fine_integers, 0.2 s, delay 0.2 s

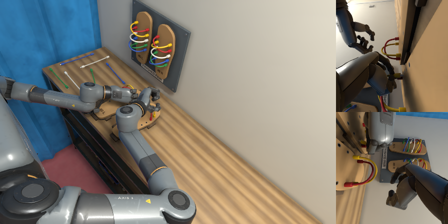R 608 0 138, 83 -22 -50, 41 86 31, 8, tips 17 29 108, 25 64 109, 6 44 75, -13 40 67. L 590 146 51, 84 19 -50, -37 88 -30, 0, tips 18 -38 107, 24 -50 108, 6 -45 63, -14 -43 56. Base. Camera 166 -424 779, 51 42 -75, 75 -65 15
60772,-38,13755,6453,19979,640,840,1719,2876,10775,2548,6363,10878,560,4369,7504,-1310,4017,6680,58976,14581,5074,-5963,20139,-860,0,1823,-3772,10695,2421,-5017,10849,560,-4471,6333,-1356,-4279,5613,0,0,0

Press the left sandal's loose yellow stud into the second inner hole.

60793,-15,13737,6452,19983,638,880,1704,2801,10812,2556,6356,10882,560,4368,7493,-1311,4017,6690,57987,14534,4346,-6125,20595,-880,0,2288,-6422,8826,2221,-2519,8545,560,-4472,6370,-1343,-4265,5631,-11,1,1
